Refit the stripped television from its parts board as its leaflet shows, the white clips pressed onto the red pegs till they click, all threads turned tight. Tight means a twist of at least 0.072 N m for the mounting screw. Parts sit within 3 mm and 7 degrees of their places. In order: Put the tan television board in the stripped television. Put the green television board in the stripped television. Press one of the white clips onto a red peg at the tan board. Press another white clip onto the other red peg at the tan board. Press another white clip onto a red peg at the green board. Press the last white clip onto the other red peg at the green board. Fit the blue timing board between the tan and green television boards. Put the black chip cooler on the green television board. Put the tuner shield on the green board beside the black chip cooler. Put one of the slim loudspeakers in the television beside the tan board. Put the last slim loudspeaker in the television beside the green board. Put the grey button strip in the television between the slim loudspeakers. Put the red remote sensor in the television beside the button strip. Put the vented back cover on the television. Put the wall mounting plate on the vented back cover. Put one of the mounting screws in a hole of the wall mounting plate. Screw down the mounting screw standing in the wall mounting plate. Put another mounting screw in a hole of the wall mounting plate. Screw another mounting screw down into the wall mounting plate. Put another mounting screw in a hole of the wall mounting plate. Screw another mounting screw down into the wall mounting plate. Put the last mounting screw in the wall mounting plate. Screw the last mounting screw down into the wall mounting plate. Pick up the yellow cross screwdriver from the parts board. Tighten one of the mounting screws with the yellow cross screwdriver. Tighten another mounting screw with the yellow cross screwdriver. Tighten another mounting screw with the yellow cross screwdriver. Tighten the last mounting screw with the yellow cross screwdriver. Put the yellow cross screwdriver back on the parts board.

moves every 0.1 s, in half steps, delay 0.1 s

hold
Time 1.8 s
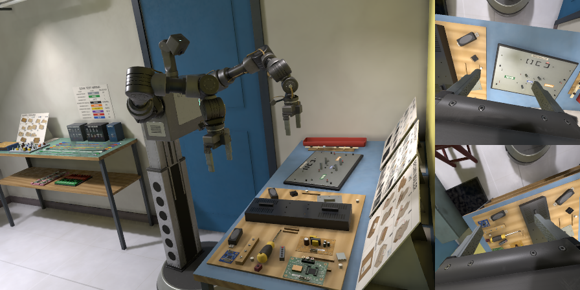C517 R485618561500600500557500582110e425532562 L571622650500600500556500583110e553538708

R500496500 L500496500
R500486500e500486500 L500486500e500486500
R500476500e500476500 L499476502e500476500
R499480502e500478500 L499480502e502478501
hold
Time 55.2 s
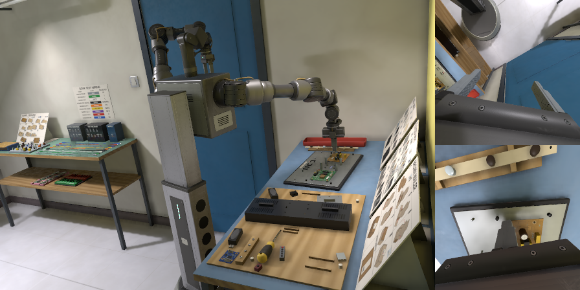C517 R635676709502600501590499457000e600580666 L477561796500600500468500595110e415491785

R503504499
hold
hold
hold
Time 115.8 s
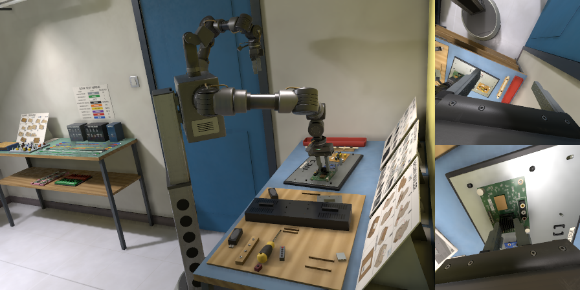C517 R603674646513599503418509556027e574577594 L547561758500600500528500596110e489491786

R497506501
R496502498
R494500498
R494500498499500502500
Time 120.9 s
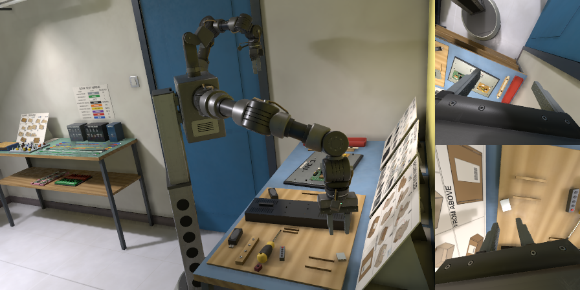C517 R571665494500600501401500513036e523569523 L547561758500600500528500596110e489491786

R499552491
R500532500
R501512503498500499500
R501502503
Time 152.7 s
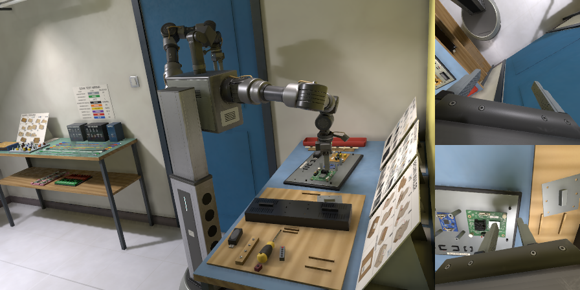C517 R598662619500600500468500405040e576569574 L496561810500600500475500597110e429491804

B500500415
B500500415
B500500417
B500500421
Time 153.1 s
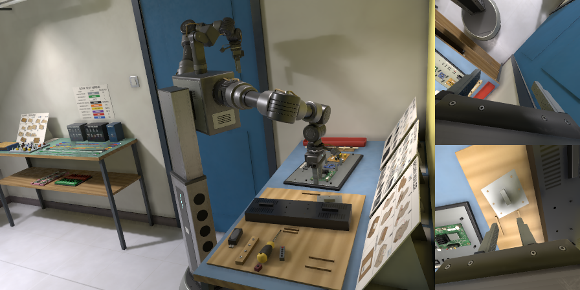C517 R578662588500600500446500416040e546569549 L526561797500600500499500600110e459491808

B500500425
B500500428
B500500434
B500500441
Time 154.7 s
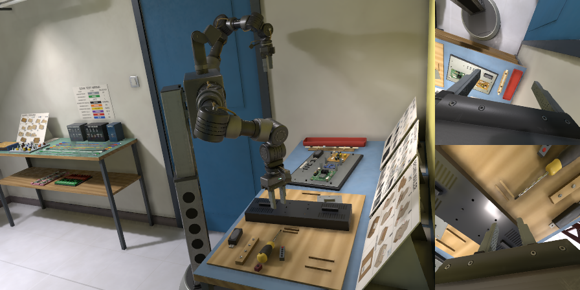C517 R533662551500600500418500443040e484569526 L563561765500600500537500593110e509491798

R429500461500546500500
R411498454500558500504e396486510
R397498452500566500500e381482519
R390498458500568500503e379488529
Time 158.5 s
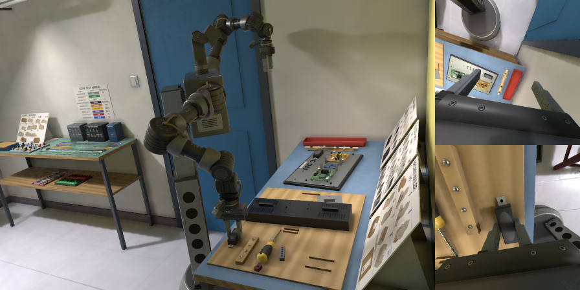C517 R488681537500600500407500536031e439575538 L563561765500600500537500593110e509491798

R506428502500496500500
R518404503500490500500e494452499
R555416508500470500500
R596448515500450500500
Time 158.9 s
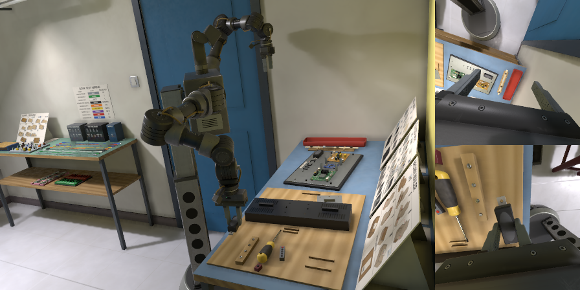C517 R491665537500600500405500531031e437568538 L563561765500600500537500593110e509491798

R622480526500438500500
R630494536500432500500e633508457
R625500549500430500500e638516467
R618498561500432500500
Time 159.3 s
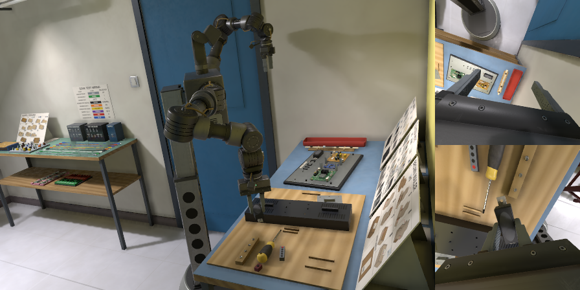C517 R515661542500600500401500486031e459566530 L564561764500600500537500593110e509491798

R608498572500432500500
R606498582501432498500
R601498590501432498500
R595500594500432500500
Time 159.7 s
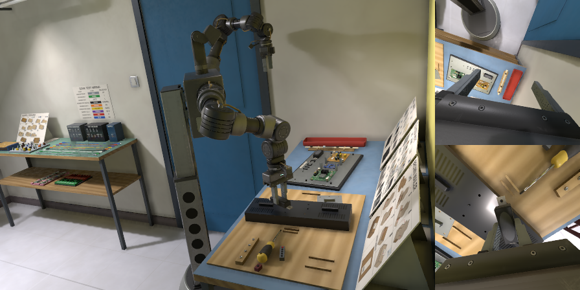C517 R538661558500600500419500441031e488568526 L563561765500600500537500593110e509491798

R585500601500432500500
R577498606500432500500e639504546
R569498614501432498500e637500560
R561498617500432500500
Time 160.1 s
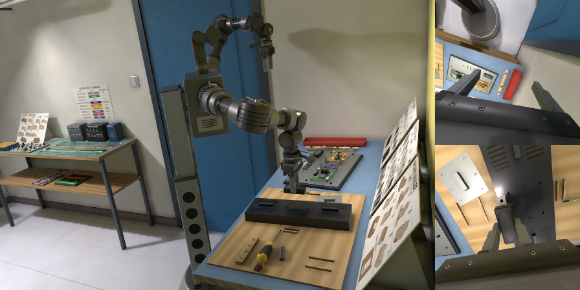C517 R556661579500600500457500410031e518569533 L564561764500600500537500593110e509491798

R552500624502430501500e630492583
R540500626502432501500e619488589
R531498626501434498500e607492595
R521498630501432498500e602494608
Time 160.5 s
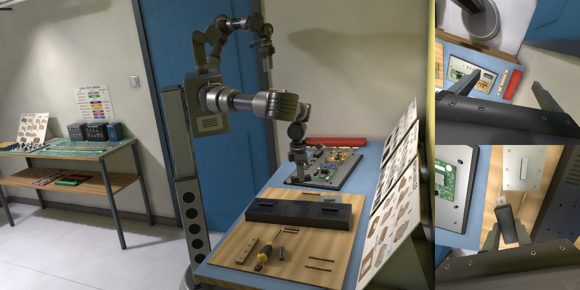C517 R566661604500600500505500400031e545568549 L564561765500600500537500593110e509491798

R511498633500432500500e596484621
R505498632500432500500e587484628
R507498631500432500500e573492631
R513504627502434501500e556502624
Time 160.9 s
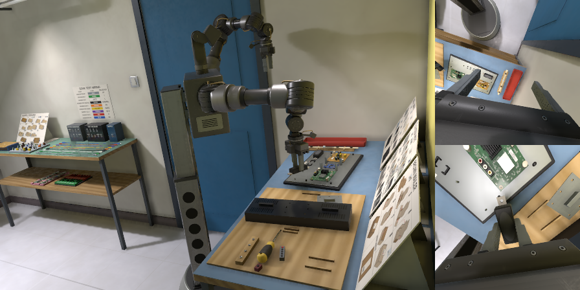C517 R569661631500600500552500415031e566566574 L564561765500600500537500593110e509491798

R521520615502440501500
R522538592502452501500
R515556556501470498500
R508562523501488498500
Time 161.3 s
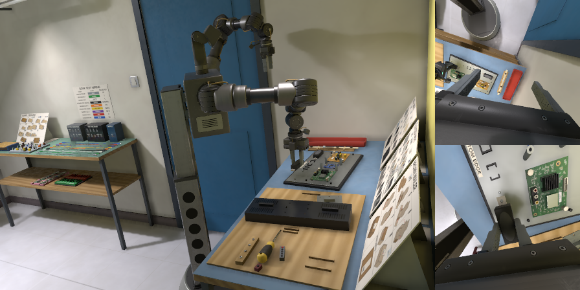C517 R573666653499600500581501441031e575569598 L563561765500600500537500593110e509491798

R501546503
R501522498
hold
R500500500500500500500
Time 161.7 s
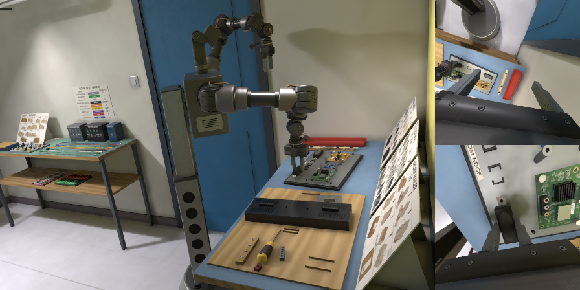C517 R574674655500600500582500443031e576576602 L564561764500600500537500593110e509491798

hold
hold
hold
hold
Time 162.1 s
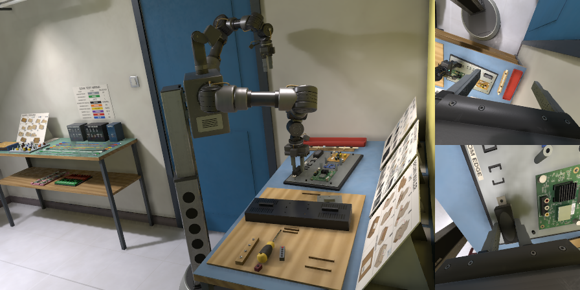C517 R573674655500600500583500444031e576576602 L564561765500600500537500593110e509491798

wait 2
R500500500
R500504500
R501508498
R501510498
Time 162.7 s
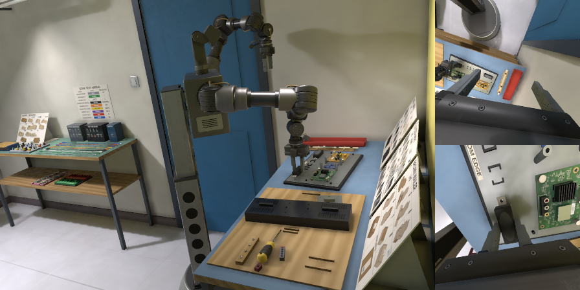C517 R574675655500600500582500443031e576576602 L563561765500600500537500593110e509491798

R500510500
R500510500
R500510500
R500510500
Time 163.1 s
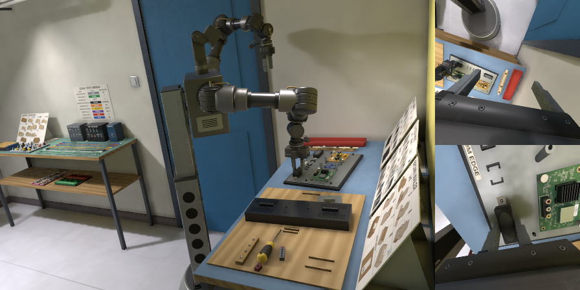C517 R574677655500600500583500444031e575578602 L563561765500600500537500593110e509491798

R498510499
hold
R500500500
hold
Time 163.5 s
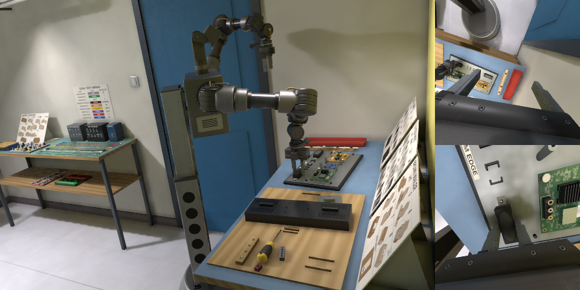C517 R574678655500600500583500443031e575579602 L563561765500600500537500593110e509491798

hold
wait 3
R498500499500500500510
R498500499500500500509
hold
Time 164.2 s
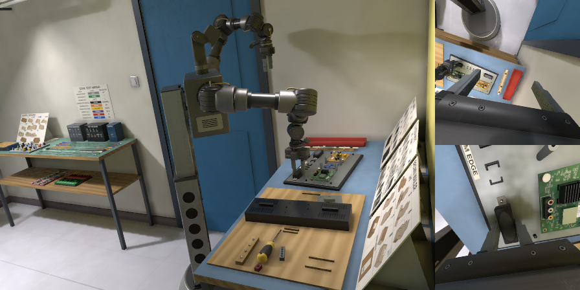C517 R574678655500600500582500443040e575579602 L563561765500600500537500593110e509491798

hold
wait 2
R500478500
R500454496500502500500
R497428477500512500500
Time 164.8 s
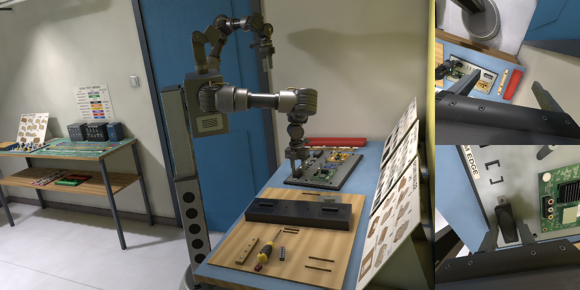C517 R573677654500600500583500443040e575578602 L564561765500600500537500593110e509491798

R491418449500526500500
R484442411500544500500
R480476383500558500500
R480498368499566502500e445492374
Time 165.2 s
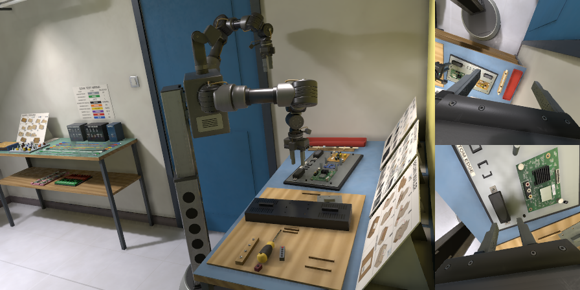C517 R572663645500600500571500430040e573568590 L563561765500600500537500593110e509491798

R484500363499568502500
R486500368500566500500
R485500367500566500500
R479500370500566500500
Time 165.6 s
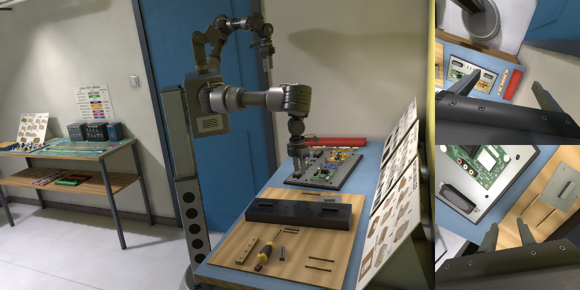C517 R568662617500600501531501405040e559567563 L564561764500600500537500593110e509491798

R470500370499566502500e397492404
R461500371497566501500e391496415
R457500375498566499500e381502421
R452500378498566499500e373502426
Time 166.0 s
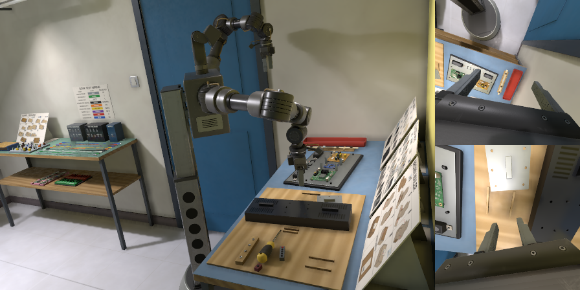C517 R562662591500600501484501401040e537567543 L563561765500600500537500593110e509491798

R450498377500566500500
R449500379500566500500
R448500378499566502500
R449500379497564501500
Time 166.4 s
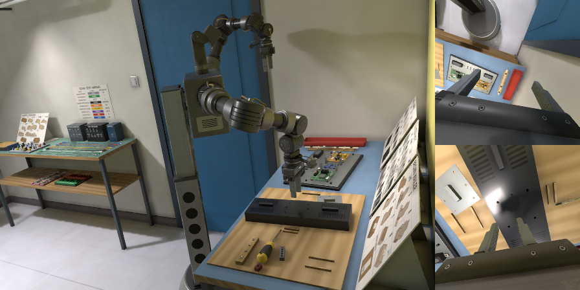C517 R552662565500600501440501420040e509568530 L563561765500600500537500593110e509491798

R449500379498566499500
R448500378498566499500
R448500376500566500500e416510497
R448500376500566500500e433510500
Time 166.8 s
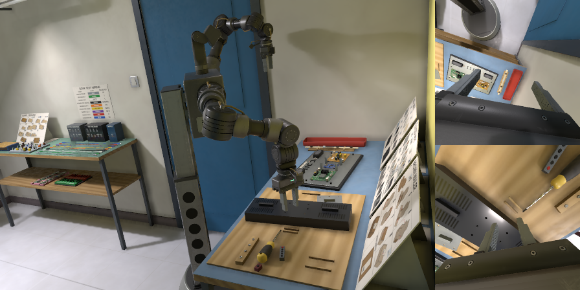C517 R541662540500600500410501456040e487569526 L564561765500600500537500593110e509491798

R449502379500566500500e447508502
R450508381497564501500e467504501
R457520393497558501500e487504501
R471542425498540499500e504504500
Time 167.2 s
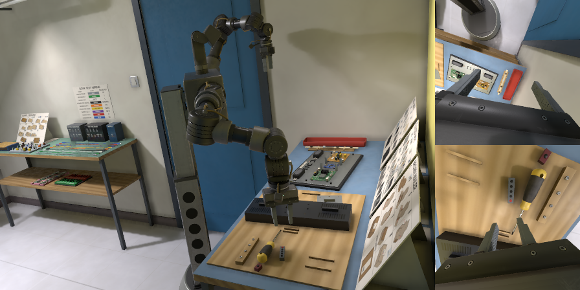C517 R530663515500600501400500501040e476570527 L563561765500600500537500593110e509491798

R486558457498522499500e520504500
R496548483
R502524496
hold
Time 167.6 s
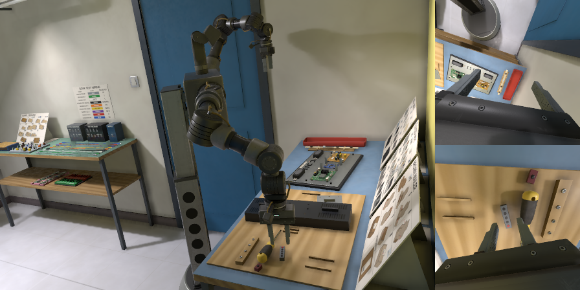C517 R526672504500600500402500521040e478571527 L563561764500600500537500593110e509491798

R499502502500500500500
R499500502
hold
hold
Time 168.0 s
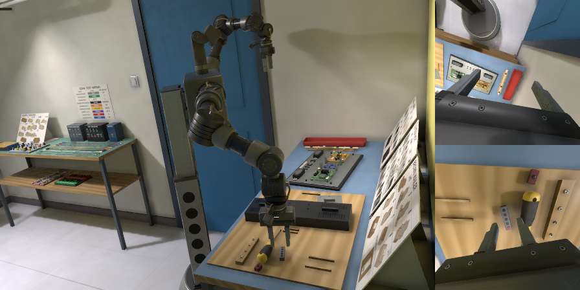C517 R526673504500600500402500521040e479571527 L563561765500600500537500593110e509491798

hold
hold
hold
R503518499500500500486
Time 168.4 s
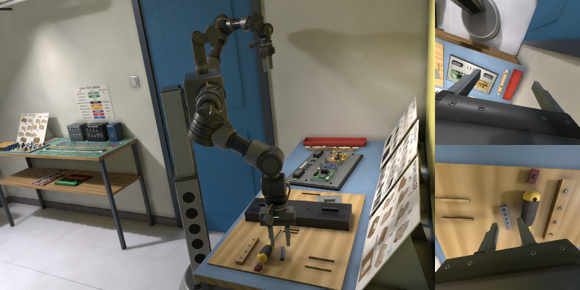C517 R526673504500600500402500521040e479571527 L563561765500600500537500593110e509491798

R504536495500500500485
R504536495e533494499
R501524498e522494499
R499516502e516496498
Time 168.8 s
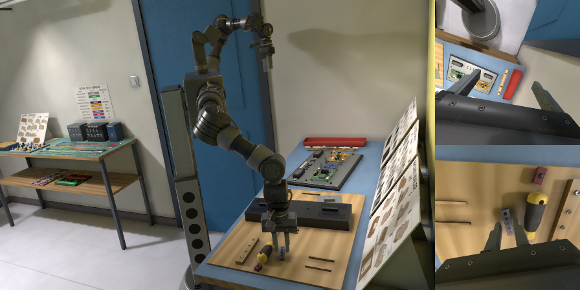C517 R526679503500600500402500521025e484571526 L564561765500600500537500593110e509491798

R499512502e511498500
R500508500
hold
hold
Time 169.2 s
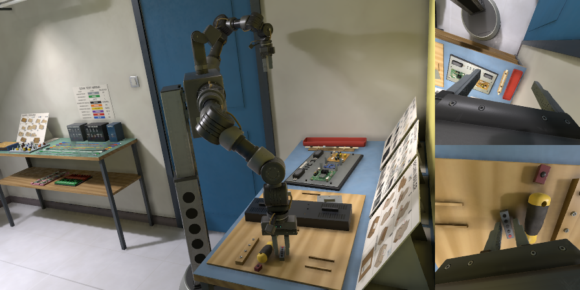C517 R526682504500600500402500521025e486570526 L563561765500600500537500593110e509491798

R500500500500500500475
hold
hold
hold
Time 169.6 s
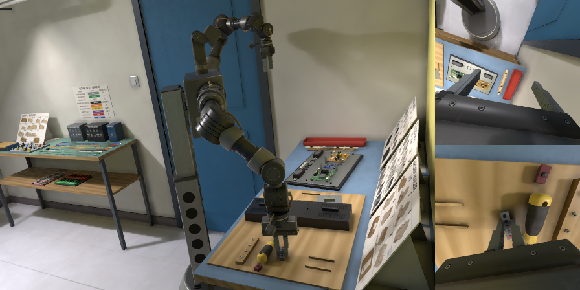C517 R526682504500600500402500521015e486570526 L563561765500600500537500593110e509491798

hold
hold
R500460500
R502420505
R509402530500502500500
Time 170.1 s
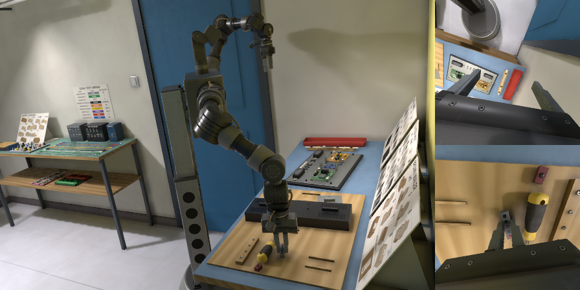C517 R527677504500600500402500521015e485570526 L564561764500600500537500593110e509491798

R523410560500504500500
R538442590498506499500
R550476612499506497500
R555496626501506498500
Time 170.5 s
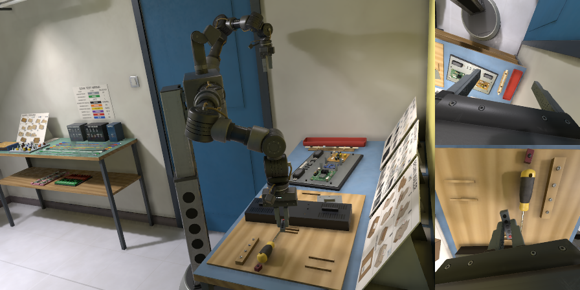C517 R531662514501600499403501524015e476568527 L563561765500600500537500593110e509491798

R555500627502508496500
R553500627502508496500
R551500626502508496500
R553500627499506497500
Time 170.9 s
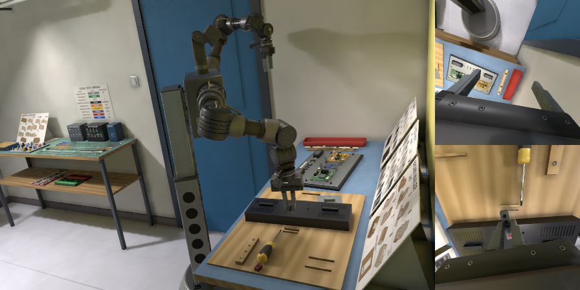C517 R543662542504600498405504529015e486568526 L563561765500600500537500593110e509491798

R553500627499506497500
R553500627501508498500
R551500626502508496500e625502538
R549498625502508496500
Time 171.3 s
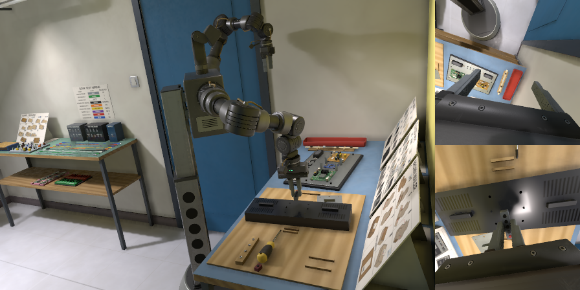C517 R555662569506600498406506535015e509569530 L564561765500600500537500593110e509491798

R550498623500508496500
R548500627499508497500
R548500629501506498500e632494593
R546498626501506498500e624482607
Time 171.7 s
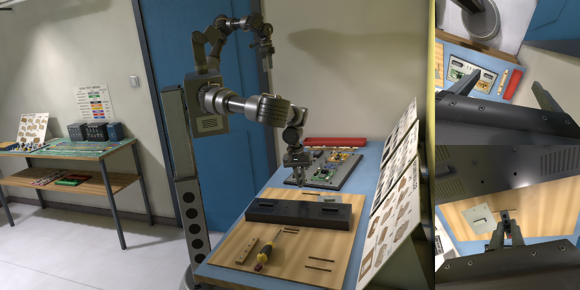C517 R564662591508600497408509539015e536570543 L563561765500600500537500593110e509491798

R545498624500508496500e611488617
R542500626500508496500e601490621
R541500628502508496500e588482631
R541498628502508496500e576482632
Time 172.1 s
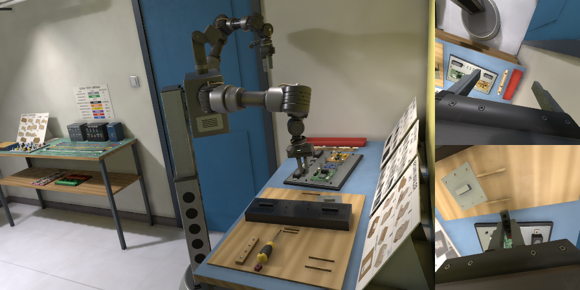C517 R574662621510599496411511544015e560567566 L564561765500600500537500593110e509491798

R541498628499506497500
R541498628499506497500
R541500628502508496500e537502629
R540500626502508496500e526482633
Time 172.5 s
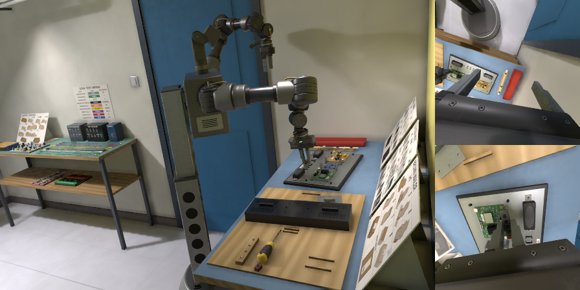C517 R583662647512599495414513549015e574566594 L564561765500600500537500593110e509491798

R542498626500506496500e517484640
R542498626500506496500e508498629
R540502626502508496500e498510623
R536520611502506494500
